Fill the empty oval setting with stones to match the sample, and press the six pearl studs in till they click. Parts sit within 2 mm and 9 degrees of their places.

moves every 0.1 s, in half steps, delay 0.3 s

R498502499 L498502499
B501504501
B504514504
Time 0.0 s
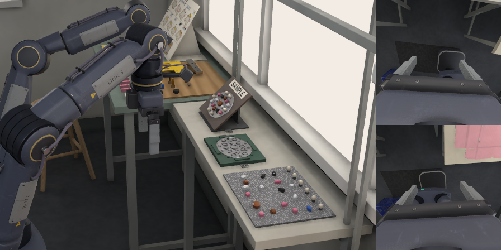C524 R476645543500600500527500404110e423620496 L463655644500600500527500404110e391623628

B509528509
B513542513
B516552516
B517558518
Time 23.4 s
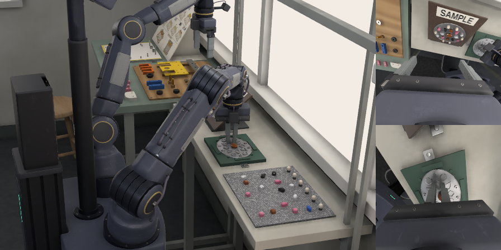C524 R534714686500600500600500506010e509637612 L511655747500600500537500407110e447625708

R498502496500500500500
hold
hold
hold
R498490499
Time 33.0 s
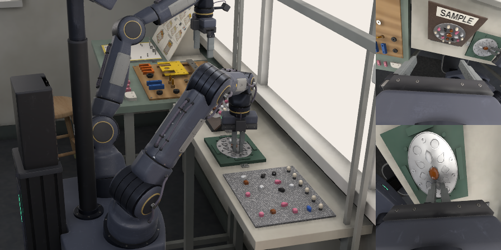C524 R538713669500600500600500505010e509631599 L511655747500600500537500407110e447626708

R499496497
R499478497
R499462494500502500510
R500458477500510500500
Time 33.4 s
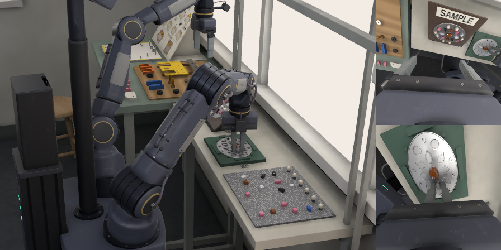C524 R538714669500600500600500505014e509631599 L511655747500600500537500407110e447626708

R506468457500522500500
R510480431500532500500
R515490411500538500500
R516496397500538500500
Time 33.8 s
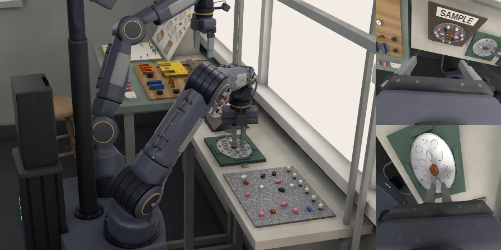C524 R539707668500600500600500502017e508629596 L511655747500600500537500407110e447626708

R519502389500538500500
R520504388500538500500
R519504385500540500500
R518504387500540500500
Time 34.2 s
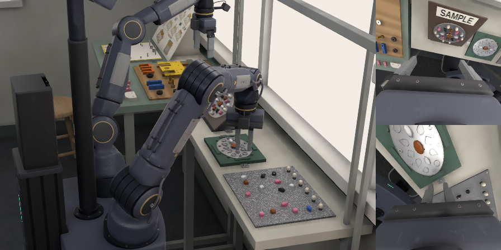C524 R542704651500600500597500477024e503624584 L511655747500600500537500407110e447626708

R518504387499540502500
R519504385499540502500
R519504389498538499500
R519504389498538499500
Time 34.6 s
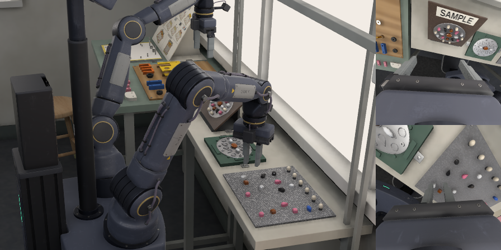C524 R547705624500600501585500447024e494621567 L511655747500600500537500407110e447626708

R520504388498538499500
R517508396500538500500
R515514408500538500500
R511520429500532500500
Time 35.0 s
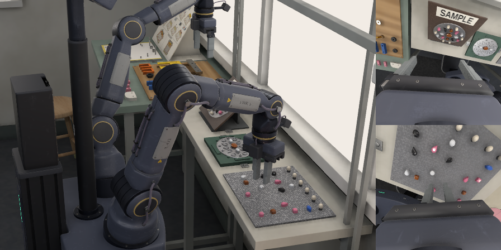C524 R551706604500600500569500428024e489620561 L511655747500600500537500407110e447626708

R508522449498526499500
R503514472498514499500
hold
hold
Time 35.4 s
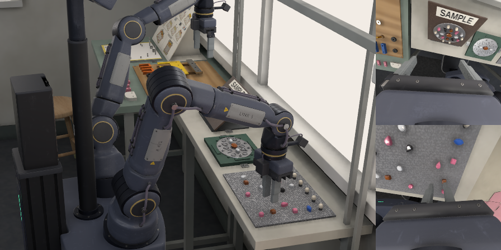C524 R554708585500600501548501412024e485620557 L511655747500600500537500407110e447626708

R497502501500500500500
R497504501
R497514501500496500500
R496524502500492500500
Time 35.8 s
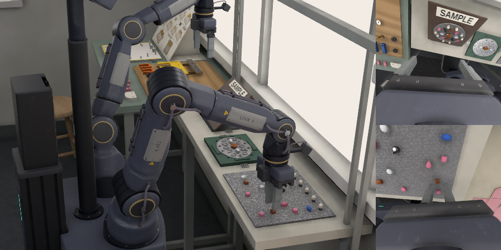C524 R555710581500600500543500409024e485620556 L511655747500600500537500407110e447626708

R496526502500492500500
R497522501
hold
hold
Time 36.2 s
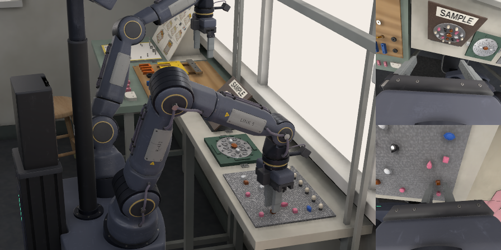C524 R555713582500600500546500411024e486620557 L511655747500600500537500407110e447626708

hold
R498502499500500500476
hold
hold
hold
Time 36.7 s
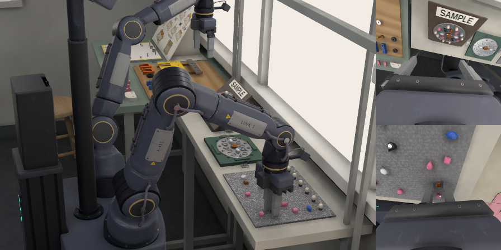C524 R555715582500600500547500411024e487621557 L511655747500600500537500407110e447626708

hold
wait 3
R498476499
R496456502
R493450519500496500500
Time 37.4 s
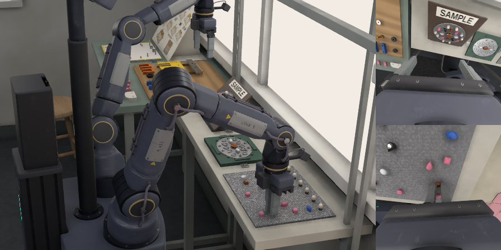C524 R555716582500600500547500412012e488621557 L511655747500600500537500407110e447626708

R487464539500492500500
R480476563500486500500
R475484579500484500500
R472492595500484500500
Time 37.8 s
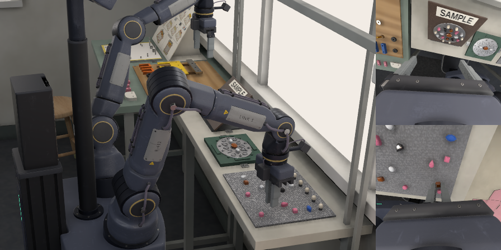C524 R554708585500600500548500412012e484620556 L511655747500600500537500407110e447626708

R470498601500484500500
R468502605500484500500
R469502603502484501500
R469502603502484501500
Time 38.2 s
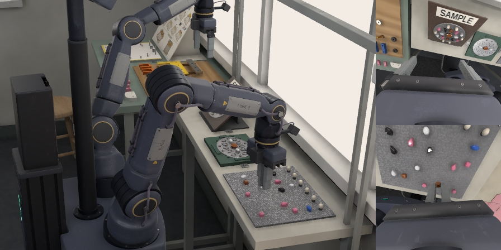C524 R550704599500600500556500417012e486620559 L511655747500600500537500407110e447626708

R468502605503484499500
R469500603501484498500
R467500602500484500500
R468502605502482501500
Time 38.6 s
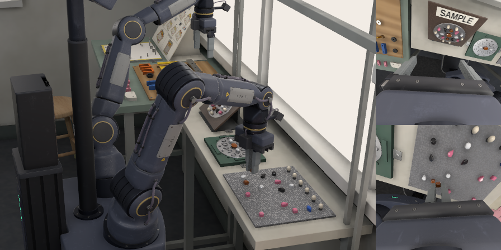C524 R544705621500600499566500425012e492620566 L511655747500600500537500407110e447626708

R470502601502484501500
R470502601503484499500
R469502600501484498500
R470506594500484500500
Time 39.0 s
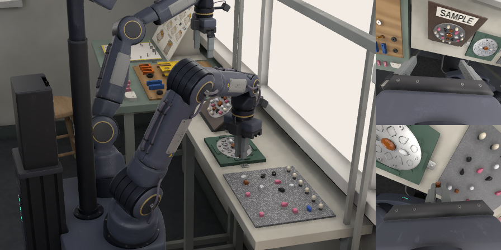C524 R538705643500600499574500433012e498622579 L511655747500600500537500407110e447626708

R475512583500484500500
R481520566503486499500e525530558
R485526543503490499500
R492528521
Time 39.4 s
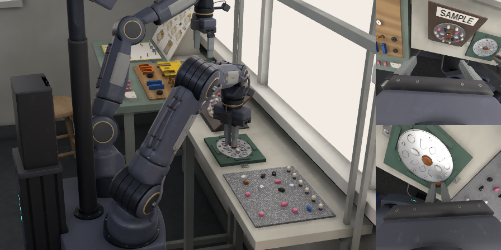C524 R531705667500600499582500443012e503627598 L511655747500600500537500407110e447626708

R496524507500498500500
R498514499
hold
hold
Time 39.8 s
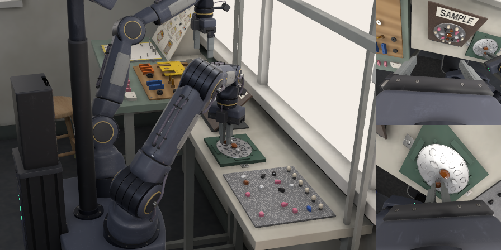C524 R529710675500600500586500449012e505629603 L511655747500600500537500407110e447626708

hold
R499504497
R499508497
R499512497
R499512497
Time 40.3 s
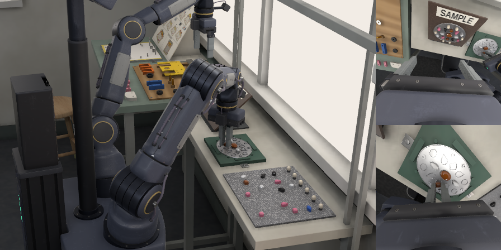C524 R529712675500600500586500449012e505630603 L511655747500600500537500407110e447626708

hold
hold
hold
R499502497500500500510
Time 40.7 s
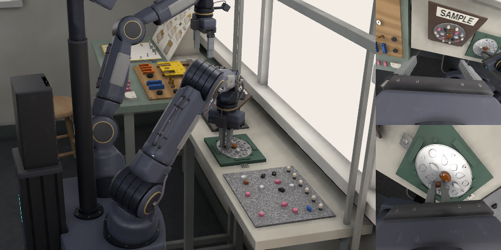C524 R529714675500600500586500449012e505630603 L511655747500600500537500407110e447626708

R499502497500500500504
hold
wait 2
R497500498
R497490498
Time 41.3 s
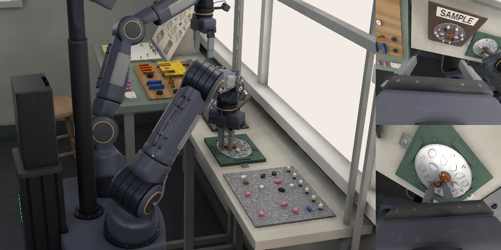C524 R529714675500600500586500449022e505630603 L511655747500600500537500407110e447626708

R497468498
R501458487500506500505
R506462468500514500500
R512476442500524500500
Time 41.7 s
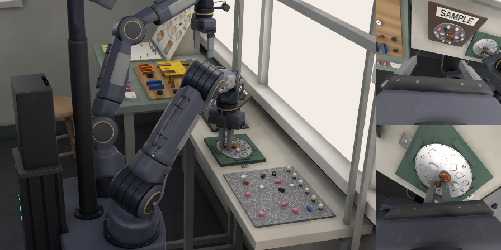C524 R529713675500600500586500449016e505630603 L511655747500600500537500407110e447626708

R520486418500532500500
R523494402500536500500
R525502391500536500500
R525506386500536500500
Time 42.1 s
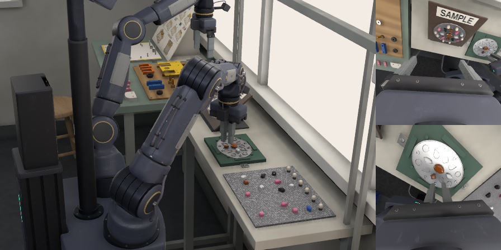C524 R531705667500600500579500438016e502625593 L511655747500600500537500407110e447626708

R527506385500536500500
R525508391500536500500
R524514400500536500500
R520518414498532499500
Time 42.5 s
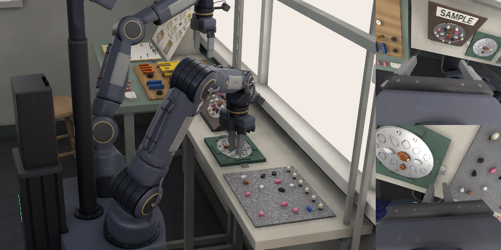C524 R536705647500600500562500422021e498622581 L511655747500600500537500407110e447626708

R515522434498526499500
R506520459500518500500
R503512480
R499502494
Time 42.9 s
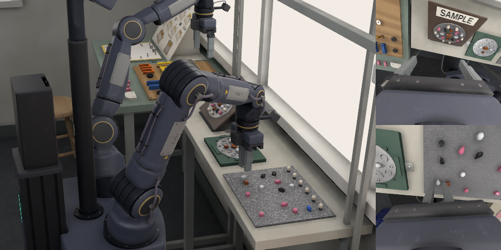C524 R541708625500600500539500408021e492620568 L511655747500600500537500407110e447626708

R498500499498500499500
hold
hold
R497512501500496500500
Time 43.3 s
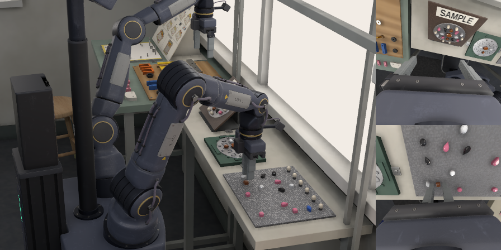C524 R542710621500600501533501406021e492620567 L511655747500600500537500407110e447626708

R496524502500494500500
R497528501
R498522499
R498512499
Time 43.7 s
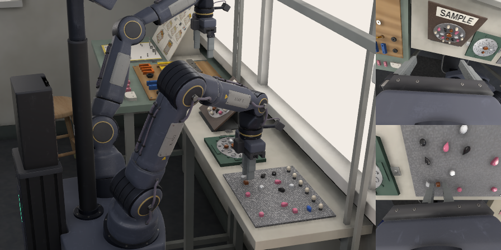C524 R542712621500600500535500406021e493620568 L511655747500600500537500407110e447626708

hold
hold
R498500499500500500479
hold
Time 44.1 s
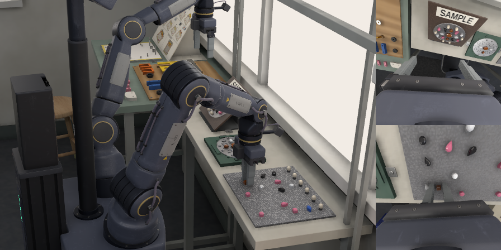C524 R542716622500600500535500407021e494621569 L511655747500600500537500407110e447626708

hold
hold
hold
hold
hold
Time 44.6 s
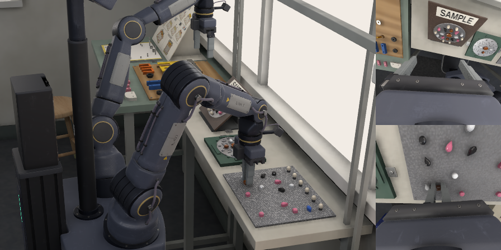C524 R542715622500600500535500407012e494621569 L511655747500600500537500407110e447626708

hold
R498478499
R497456501500498500500
R498450518500492500500
R497462538500484500500
R499476563500476500500
R501486578500472500500
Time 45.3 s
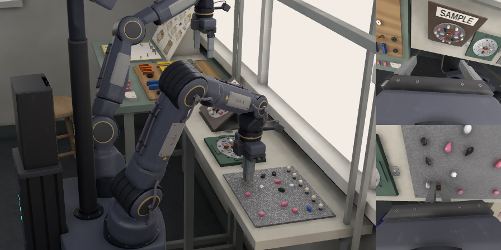C524 R542710622500600500536500407012e492620568 L511655747500600500537500407110e447626708

R500494592500470500500
R500498599500470500500
R501500602503472499500
R501502602503472499500
